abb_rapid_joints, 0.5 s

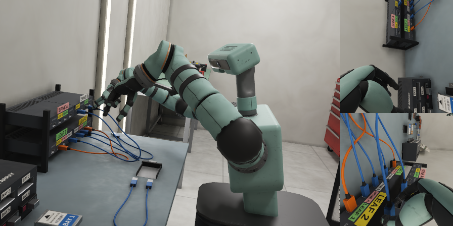R joints 72 61 -25 73 117 -78 -64, 694 -283 171, 71 0 -71, 0 100 0, 13, tips 16 22 104, 13 58 105, 6 38 53. L joints 143 108 -89 121 124 -95 28, 447 344 315, 28 41 -87, -82 57 0, 26, tips 13 -13 104, 13 -66 106, 5 -37 63. Torso joints 169. Base. Camera 204 1256 561, 10 -97 -23, -98 -13 11
T_ROB_R: MoveAbsJ [72.3,60.7,-25.2,73.4,117.1,-77.8,-64.1], vmax, fine, tool0;
T_ROB_R: g_MoveTo 13.1;
T_ROB_R: Set_thumb [16.1,21.9,104.2];
T_ROB_R: Set_index [12.6,57.7,105.4];
T_ROB_R: Set_middle [5.7,37.5,52.7];
T_ROB_L: MoveAbsJ [143.3,108.2,-89.3,121.3,123.9,-95.4,28.2], vmax, fine, tool0;
T_ROB_L: g_MoveTo 26.0;
T_ROB_L: Set_thumb [12.7,-12.7,104.3];
T_ROB_L: Set_index [12.9,-66.0,105.6];
T_ROB_L: Set_middle [5.2,-36.7,62.8];
Set_torso [168.8];
Set_base [0.0,0.0,0.0];

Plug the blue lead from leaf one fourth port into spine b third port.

T_ROB_R: MoveAbsJ [68.4,63.3,-24.2,79.7,116.7,-75.8,-61.9], vmax, fine, tool0;
T_ROB_R: g_MoveTo 8.6;
T_ROB_R: Set_thumb [12.4,25.8,104.2];
T_ROB_R: Set_index [12.6,56.7,105.3];
T_ROB_R: Set_middle [5.7,36.5,62.7];
T_ROB_L: g_MoveTo 25.8;
T_ROB_L: Set_thumb [12.8,-12.6,104.3];
T_ROB_L: Set_index [12.8,-65.6,105.5];
T_ROB_L: Set_middle [5.2,-36.7,62.4];
